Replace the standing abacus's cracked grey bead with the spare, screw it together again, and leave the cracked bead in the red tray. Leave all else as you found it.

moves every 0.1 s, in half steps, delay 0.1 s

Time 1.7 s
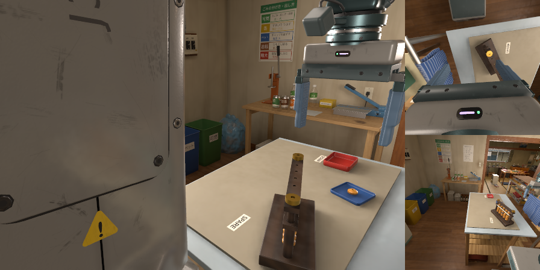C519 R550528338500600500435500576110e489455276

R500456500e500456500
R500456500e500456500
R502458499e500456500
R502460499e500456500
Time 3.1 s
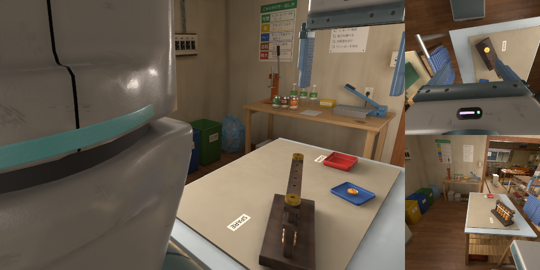C519 R550513338500600500435500576110e490436277

B497500520
R497498499 B496500531
B495500540
R498500501 B494500548
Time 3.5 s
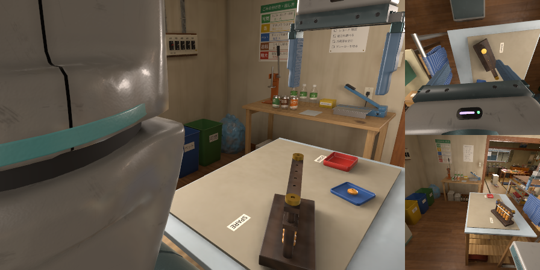C519 R544513342500600500430500572110e487436277

B492500555
B491500562
B491499568
B490499574
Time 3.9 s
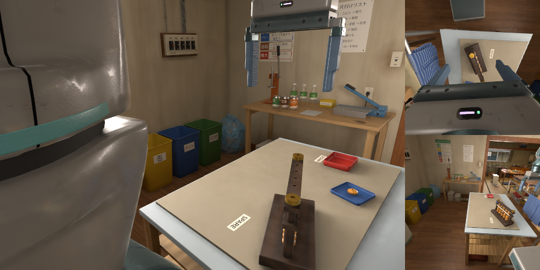C519 R528513350500600500419500559110e482436277

B490499578
R498498501 B489499581
B489499584
B488499586
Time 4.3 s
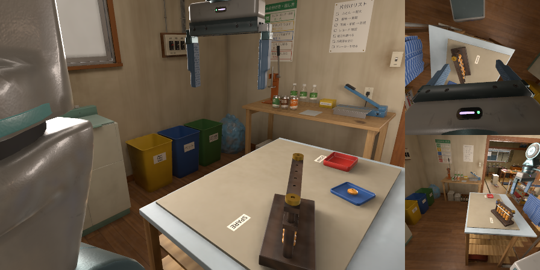C519 R503513358500600500408500540110e475436275

B488499586
B488499585
B489499583
B490499580
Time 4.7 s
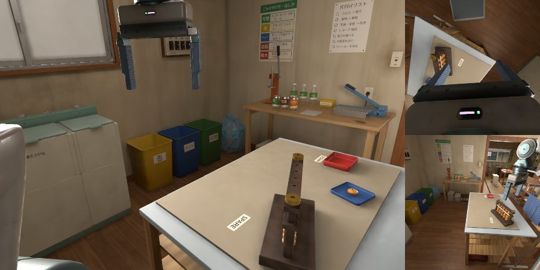C519 R475513358500600500401500516110e468436272

B490499575
B491499570
B491499564
R502500501 B492499557
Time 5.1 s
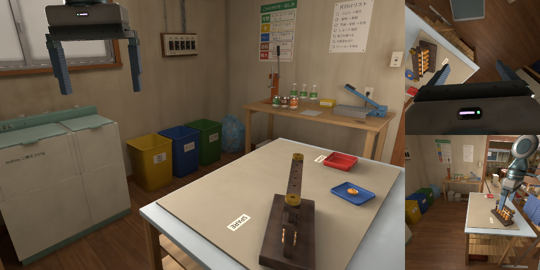C519 R451513354500600500400500494110e463436268

B493499549
B495499540
R502500501 B496499532
B497500523
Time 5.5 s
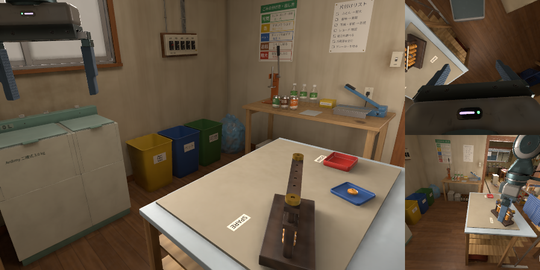C519 R437513348500600500402500480110e461436265

B498500514
R502500501 B501500506
B507500507
B516500516
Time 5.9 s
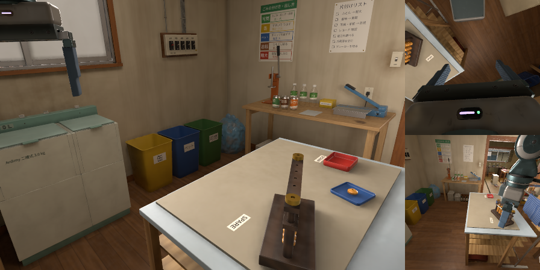C519 R433513346500600500403500477110e460436265

B527500529
B538501542
B547502552
B555503559
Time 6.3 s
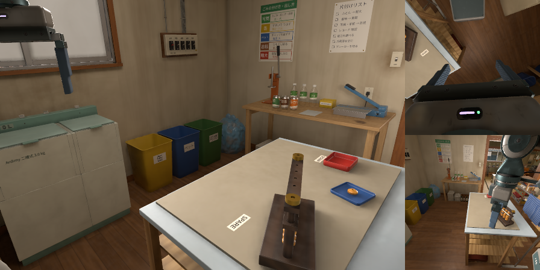C519 R422513355500600500405500469110e454436278

R497500501 B561504564
B565504568
B568505571
R499500499 B570505572
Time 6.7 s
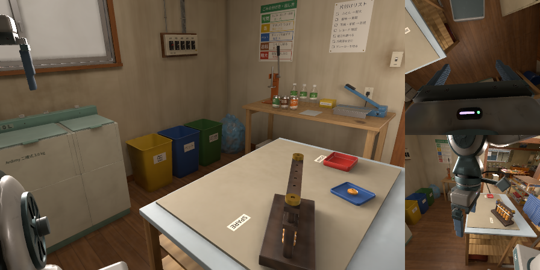C519 R394513370500600500412500452110e439436301

B570505573
B568505569
B564505566
B559504559
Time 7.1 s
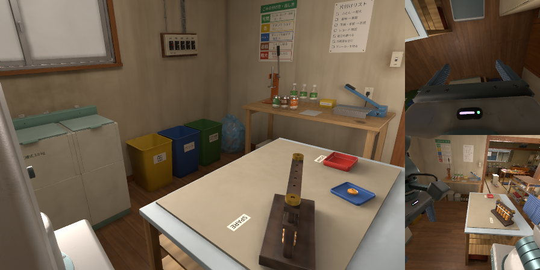C519 R359513380500600500424500435110e419436321

B552504551
B544503542
B535502533
R504498498 B525502522
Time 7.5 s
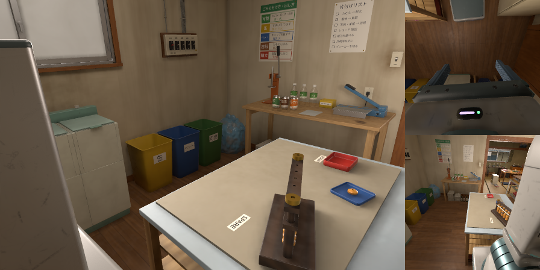C519 R333513382500600500435500424110e403436333

B515501513
R504500500 B506501504
B503501496
B507501492
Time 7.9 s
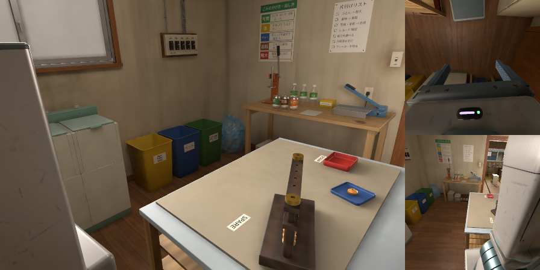C519 R328513383500600500437500422110e399436335

B513501488
B518501482
B523501474
R501498502 B527500468
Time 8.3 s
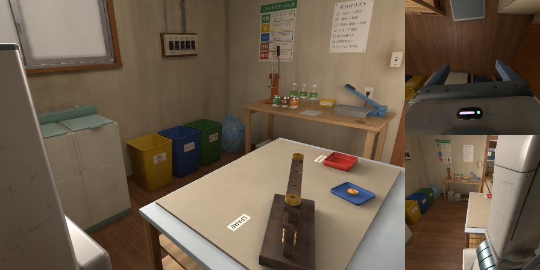C519 R325513389500600500435500424110e395436340

B532500461
B536499455
R501500502 B541499451
B544498446
